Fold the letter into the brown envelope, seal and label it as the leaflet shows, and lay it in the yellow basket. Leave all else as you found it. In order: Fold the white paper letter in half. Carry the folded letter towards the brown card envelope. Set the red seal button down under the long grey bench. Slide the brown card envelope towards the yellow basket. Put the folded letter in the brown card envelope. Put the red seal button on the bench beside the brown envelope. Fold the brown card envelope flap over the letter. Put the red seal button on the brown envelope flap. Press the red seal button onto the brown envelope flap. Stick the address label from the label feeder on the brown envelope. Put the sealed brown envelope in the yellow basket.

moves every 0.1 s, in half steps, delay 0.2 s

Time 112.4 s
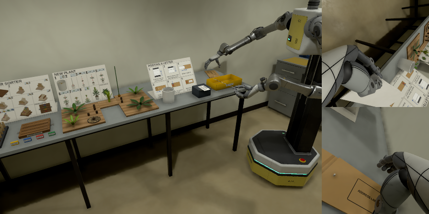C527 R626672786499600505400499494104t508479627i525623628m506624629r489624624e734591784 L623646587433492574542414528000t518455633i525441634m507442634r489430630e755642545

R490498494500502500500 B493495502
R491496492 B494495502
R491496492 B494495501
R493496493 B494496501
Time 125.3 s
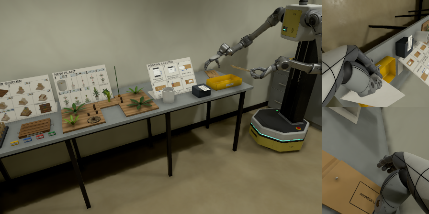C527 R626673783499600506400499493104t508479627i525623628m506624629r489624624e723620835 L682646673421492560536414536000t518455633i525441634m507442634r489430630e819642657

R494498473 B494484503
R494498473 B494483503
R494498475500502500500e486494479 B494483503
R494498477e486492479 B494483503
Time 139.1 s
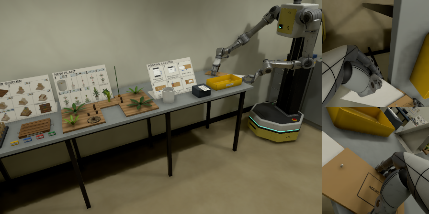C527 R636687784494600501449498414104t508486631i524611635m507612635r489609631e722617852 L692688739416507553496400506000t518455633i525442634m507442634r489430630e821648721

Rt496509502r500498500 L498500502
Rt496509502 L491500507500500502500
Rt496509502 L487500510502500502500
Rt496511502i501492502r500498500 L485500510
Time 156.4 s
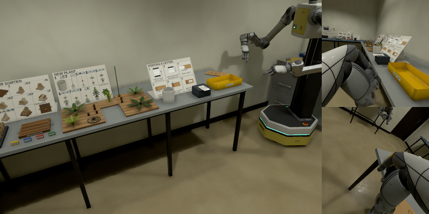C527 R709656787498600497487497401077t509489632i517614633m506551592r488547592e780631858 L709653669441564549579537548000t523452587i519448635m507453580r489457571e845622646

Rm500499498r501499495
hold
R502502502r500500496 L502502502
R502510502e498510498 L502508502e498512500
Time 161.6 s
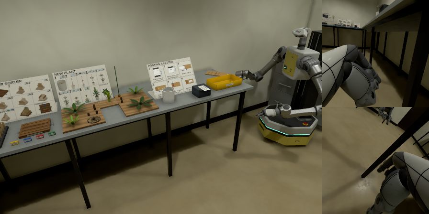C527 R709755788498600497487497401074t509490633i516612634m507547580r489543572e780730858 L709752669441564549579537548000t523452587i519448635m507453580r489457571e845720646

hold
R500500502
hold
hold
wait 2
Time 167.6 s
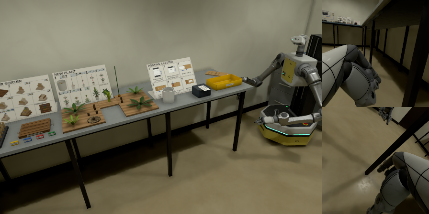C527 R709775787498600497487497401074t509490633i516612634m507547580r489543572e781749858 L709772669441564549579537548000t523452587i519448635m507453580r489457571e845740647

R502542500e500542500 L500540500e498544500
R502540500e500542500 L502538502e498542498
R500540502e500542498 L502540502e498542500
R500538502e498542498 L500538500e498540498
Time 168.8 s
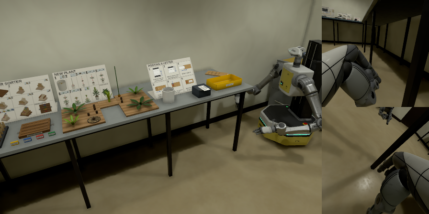C527 R709802787498600497487497401074t509490633i516612634m507547580r489543572e781776858 L709799669441564549579538548000t523452587i519448635m507453580r489457571e845767647

R500542500e500542500 L500540500e498542500
R500540500e498542500 L500538502e500542500
R500540500e500542500 L502540502e500544500
R500540502e500542500 L502540500e500542500
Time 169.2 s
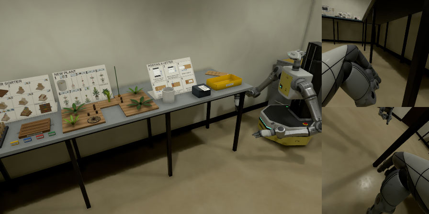C527 R709811788498600497487497401074t509490633i516612634m507547580r489543572e781785858 L709808669441564549579537548000t523452587i519448635m507453580r489457571e844776647

R502538500e500542500 L500538500e498540498
R502540500e500542500 L500538500e498542500
R500542500e500542498 L500542500e498544502
R500540502e500542498 L500540500e500542500
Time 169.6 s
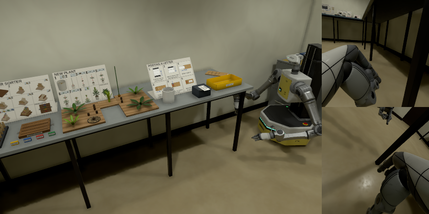C527 R709820788498600497487497401074t509490633i516612634m507547580r489543572e781794858 L709817669441564549579537548000t523452587i519448635m507453580r489457571e844785647

R500538500e500542500 L500538500e500540498
R500540500e500542500 L502538502e500540498
R500540500e500542500 L502538502e500540498
R502540500e500542500 L500540500e500542500
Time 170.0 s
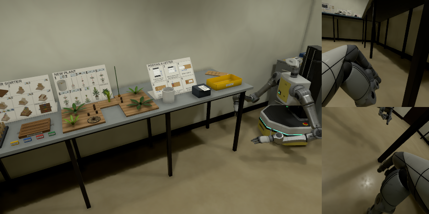C527 R709829788498600497487497401074t509490633i516612634m507547580r489543572e781803857 L709826669441564549579537548000t523452587i519448635m507453580r489457571e844794647

R502540500e500542500 L500540500e498544500
R500542502e500542500 L500542500e500544502
R500540502e500542500 L500538500e500542500
R500540500e500542500 L500538500e500542500
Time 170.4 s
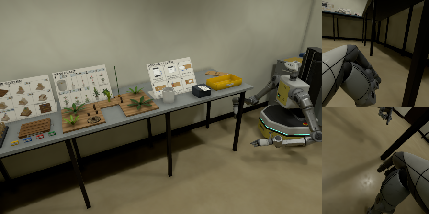C527 R709838788498600497487497401074t509490633i516612634m507547580r489543572e781812857 L709835669441564549579537548000t523452587i519448635m507453580r489457571e844803647

R500540500e500542500 L500538500e500540498
R500538500e498540500 L502538500e500540498
R500534500e498540500 L500532500e500536494
R500528500e496540500 L500528500e498532490
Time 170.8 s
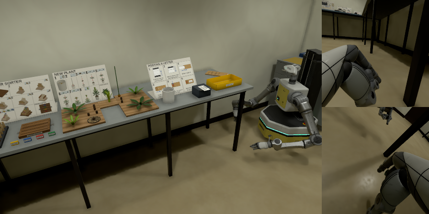C527 R709847788498600497487497401074t509490633i516612634m507547580r489543572e781821858 L709844669441564549579537548000t523452587i519448635m507453580r489457571e844812647

R500520500e498530500 L500520502e498524492
R500514500e500518500 L500512502e500516498
Re500508500 L500506500e500510502
hold
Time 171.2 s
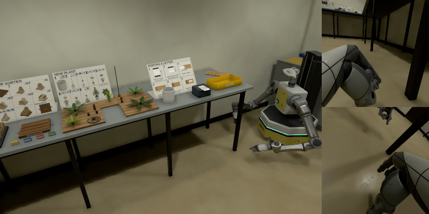C527 R709853788498600497487497401074t509490633i516612634m507547580r489543572e780829858 L709850669441564549579538548000t523452587i519448635m507453580r489457571e844819645

hold
hold
hold
hold
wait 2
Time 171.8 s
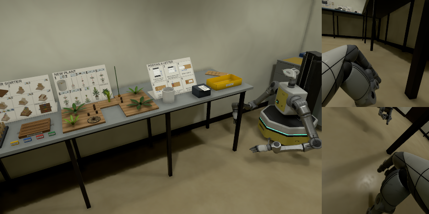C527 R709854788498600497487497401074t509490633i516612634m507547580r489543572e780830858 L709851669441564549579537548000t523452587i519448635m507453580r489457571e844820646

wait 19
B501500501
B507502506
B517504514
B527507522
B537510530
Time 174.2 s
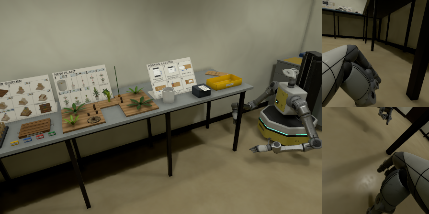C527 R708854786498600497487497401074t509490633i516612634m507547580r489543572e778830857 L709851668440564548579538548000t523452587i519448635m507453580r489457571e844820645

B546513538
R500500500 B553515544
B558516548
B563518552
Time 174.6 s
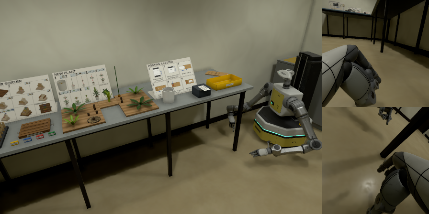C527 R689855768499600497498497400074t509490633i516612634m507547580r489543572e756830847 L702851650436564542574537556000t523452587i519448635m507453580r489457571e840820642

B566519555
B566519555
B564518554
B562518552
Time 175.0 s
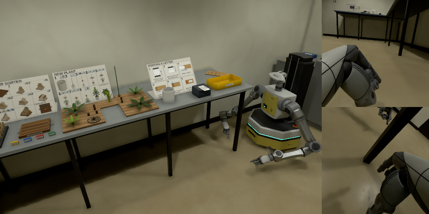C527 R664855736499600497513497401074t509490633i516612634m507547580r489543572e719830825 L696851621430564532564537567000t523452587i519448635m507453580r489457571e833820635

B557516547
B551514542
B543512536
B534509528
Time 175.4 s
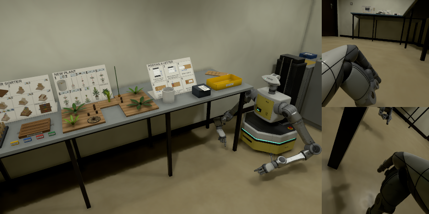C527 R645855702500600497528497404074t509490633i516612634m507547580r489543572e685830798 L693852594426564521554537576000t523452587i519448635m507453580r489457571e827820627

B524506520
B514503512
hold
hold
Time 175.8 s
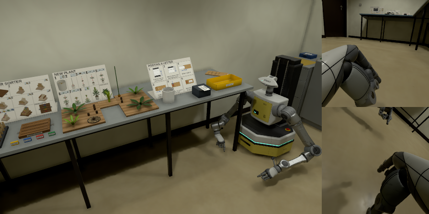C527 R638855684500600497535497406074t509490633i516612634m507547580r489543572e668830780 L694851579425564515548537580000t523452587i519448635m507453580r489457571e824820623

hold
hold
hold
hold
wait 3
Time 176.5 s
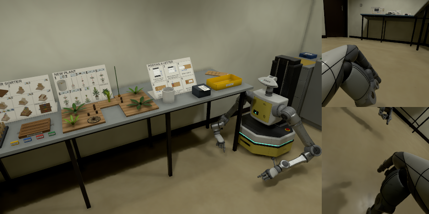C527 R637855683500600497535497406074t509490633i516612634m507547580r489543572e667830778 L694851579424564515547537580000t523452587i519448635m507453580r489457571e824820622

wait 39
R485498517502506505500t501505501i500492502
R468496538504514511500t501508501i500489502
R448496559506520514500t502511501i500487501
R435498573506526519500t502511500i500489500
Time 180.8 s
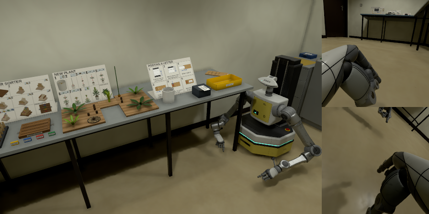C527 R635854685497600498532499405069t509492634i516608635m507547580r489543572e667830779 L694851579424564515547537580000t523452587i519448635m507453580r489457571e824820622

R430496579507530521500t502510500i500490500
R429498581509530522500t502510500i500490500e513500546
R427496580509530522500t502510500i500489500e512500539
R429498581509530522500t502510500i500489500e510498538
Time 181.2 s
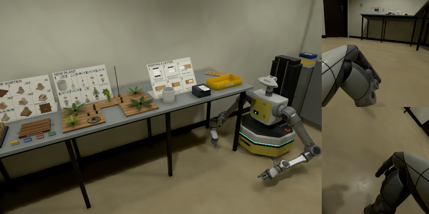C527 R621854701484599505513507401048t511506634i516593636m507547580r489543572e668829790 L694851579424564515547538580000t523452587i519448635m507453580r489457571e824821622

R426496582511530523500t502510500i500494500e508496538
R427498580511530523500t501509500i500495500
R427498580510530525500t499501500i500495499
R427498580508530524500t500511498i502482496m500500498r500500498
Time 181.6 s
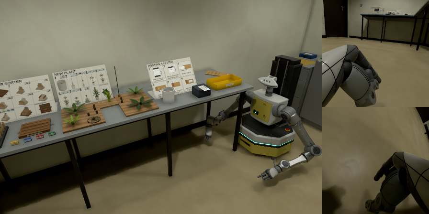C527 R605853719471594516489514402030t513518634i516582636m507547580r489543572e670829799 L694851579424564515547537580000t523452587i519448635m507453580r489457571e824821622

R426498582509530522500t500498500i500498500m500501500r501500500
R425500579511530523500t500501500m500500501
R424504578510530525500t500498501i499508502r500500501
R423510576510530525500
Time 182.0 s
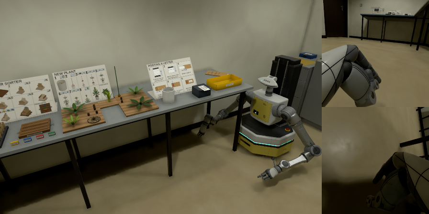C527 R588853736461587530466516408021t514523634i517573634m507547579r489543571e671827805 L694851579424564515547537580000t523452587i519448635m507453580r489457571e824820622

R422516573510530525500
R419522569510530525500
R416530566510532525500
R416538561510532525500
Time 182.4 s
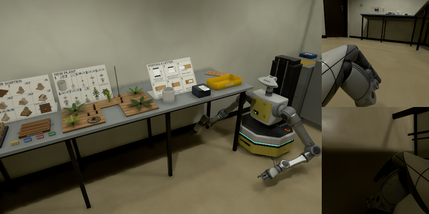C527 R571855753456578545443514419024t514522634i517578636m507547580r489543571e671827805 L694851579424564515547537580000t523452587i519448635m507453580r489457571e824820622

R416544557510530525500
R416548552510530525500
R422546544509526522500
R436540535508522520500
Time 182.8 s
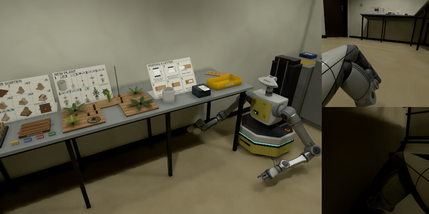C527 R553863767456567560424508435024t514523634i517578636m507547580r489543571e668828797 L694851579425564515547537580000t523452587i519448635m507453580r489457571e824820622

R455530524505516516500
R471520514504508511500
R486510506502504505500
hold
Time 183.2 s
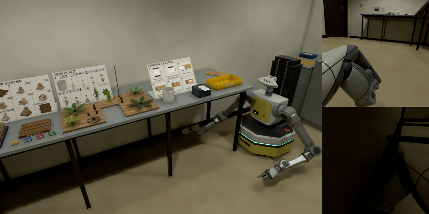C527 R541870775459559570414502448024t514523634i517578636m507547580r489543571e661825786 L694851579425564515547537580000t523452587i519448635m507453580r489457571e824820622

hold
R500498500
hold
hold
R498500499
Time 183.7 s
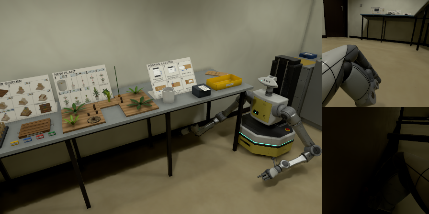C527 R539871775459558571414501449024t514523634i517578636m507547580r489543571e660824784 L694851579424564515547538580000t523452587i519448635m507453580r489457571e824820622

R496500498
hold
hold
R500498500
hold
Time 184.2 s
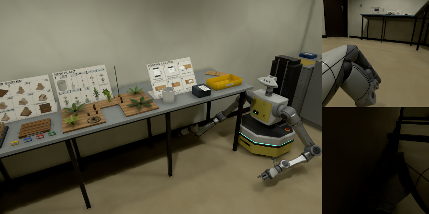C527 R539871775459558571414501449024t514523634i517578636m507547580r489543571e659824783 L694851579424564515547537580000t523452587i519448635m507453580r489457571e824820622

R498502504
R496506512
R493510519
R489514522
R490516520
R495516515
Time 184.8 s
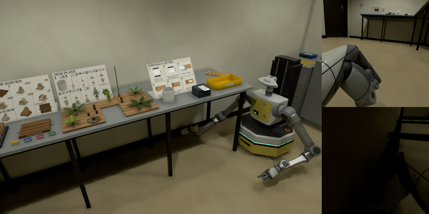C527 R538873777459557571414501449024t514523634i517578636m507547580r489543571e659823783 L694851579424564515547538580000t523452587i519448635m507453580r489457571e824820622

R496512509
R497510505
R498504504
hold
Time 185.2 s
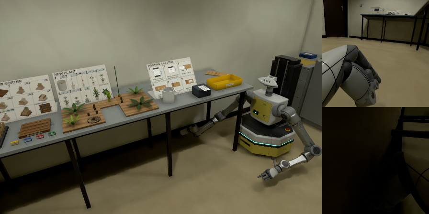C527 R537876780459558571414501449024t514523634i517578636m507547580r489543571e657822783 L694851579424564515547537580000t523452587i519448635m507453580r489457571e824820622

hold
Rt501503500i500498500
Rt501507500i500495500
hold
Rt501505500i500494500
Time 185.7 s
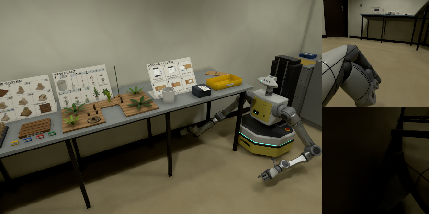C527 R536877780459558570414501449022t514524634i516578636m507547580r489543571e657821783 L694851579424564515547538580000t523452587i519448635m507453580r489457571e824820622

Rt501504500i500493500
Rt501504500i501493500
Rt501504500i501492499
Rt501504500i501491499
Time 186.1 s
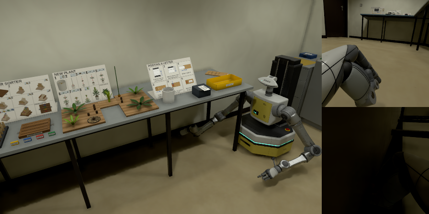C527 R536877780459558571414501449014t515530634i516575636m507547580r489543571e657821783 L694851579424564515547538580000t523452587i519448635m507453580r489457571e824820622

Rt501504500i501491499
Rt501504500
Rt500503499i501494498
Rt501509497i502488496m500500497r500500498
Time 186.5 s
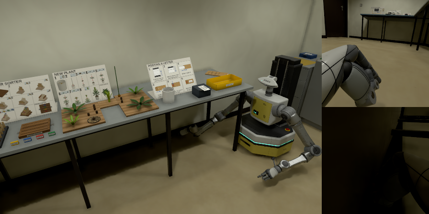C527 R536877781459557571414501449007t516534634i516569636m507547580r489543571e657821783 L694851579424564515547538580000t523452587i519448635m507453580r489457571e824820622

Rt501515495i503482494r500500497
Rt501516495i503482494m500500496r500500497
Rt501516495i503482494m500500497r500500497
Rt501516495m500500497r500500497
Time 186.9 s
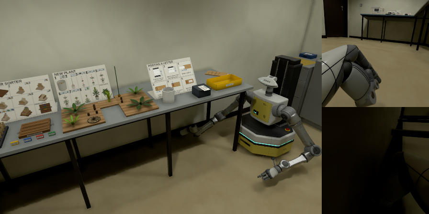C527 R536877781459557571414501449005t516536634i516567636m507547578r489543570e657821783 L694851579424564515547538580000t523452587i519448635m507453580r489457571e824820622

Rt501516495m500500497r500500497
Rt501516495m500500497r500500497
Rt501516495m500500497r500501497
Rt501516495m500500497r500501497
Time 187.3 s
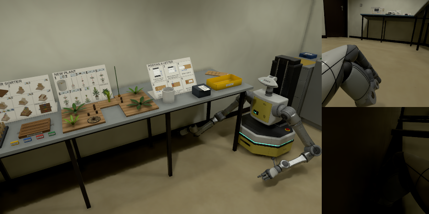C527 R536877781459557571414501449005t516536634i516567636m507547575r489543566e657821783 L694851579424564515547538580000t523452587i519448635m507453580r489457571e824820622

R503496499t501516495m500500497r500501497
R504490496t501516495m500500497r500501498
R506478487t501514495i502485495m500501497r500501498
R508470479t501509497i502490497r500501499
R511474474t500507498i501492498r500502499
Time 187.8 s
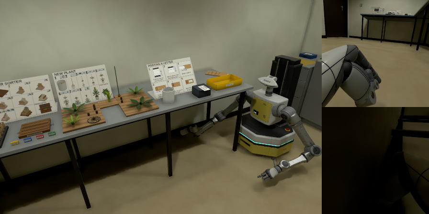C527 R537877780459558571414501449005t516536634i517567635m507547570r489545562e657822783 L694851579424564515547537580000t523452587i519448635m507453580r489457571e824821622

R512482475t500507498r500501500
R507490486t501508498
R503494495t500508498
hold
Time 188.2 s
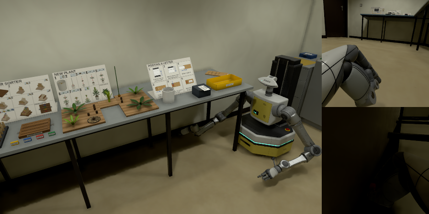C527 R539872775459558570414501449007t516535634i516567636m507548568r489547560e659824783 L694851579424564515547538580000t523452587i519448635m507453580r489457571e824820622

hold
Rr500498500
hold
Rr500498501
Rr500498501
hold
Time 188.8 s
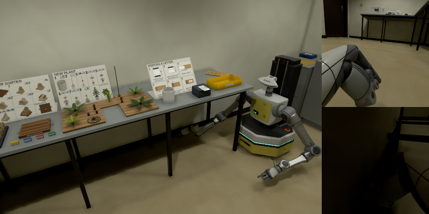C527 R539871775459558571414501449007t516535634i516567636m507548568r489544561e660824783 L694851579424564515547538580000t523452587i519448635m507453580r489457571e824820622

Rr500498501
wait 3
R512492495499496497500
R525484486498492495500
R541474476495486491500
R556464467494480486500
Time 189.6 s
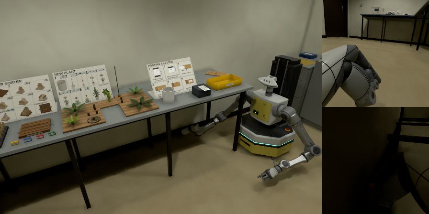C527 R541870774458558569415502447007t516535634i516567636m507548568r489542562e660824784 L694851579424564515547538580000t523452587i519448635m507453580r489457571e824820622

R571454459494474481500
R582450451493472479500
R586454444492470476500
R585458441490470475500
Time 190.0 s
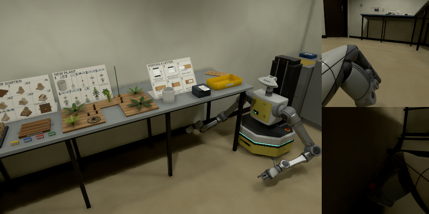C527 R554862766454566560425508434007t516535634i517567636m507548568r489542562e668829793 L694851579424564515547538580000t523452587i519448635m507453580r489457571e824821622

R585466437491470473500
R583472432491470473500
R580480428490470475500
R578486427490470475500
